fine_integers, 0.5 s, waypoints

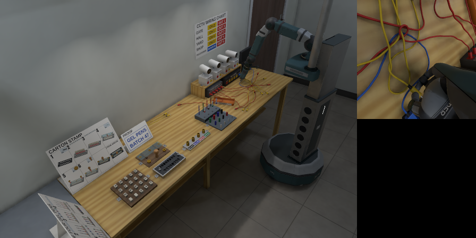R 598 106 33, 53 -47 -70, -9 79 -60, 0, tips 18 36 105, 19 56 108, 6 44 63. Base. Camera -896 1890 1243, 67 -45 -59, -59 -80 -6
59825,10575,3260,-3483,24856,-8024,0,1756,3577,10541,1878,5607,10780,626,4450,6257,0,0,0

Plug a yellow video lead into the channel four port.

61316,11408,2303,-3992,24696,-8009,0,1963,5018,9807,2161,4244,9925,626,4452,6247,1,0,-1
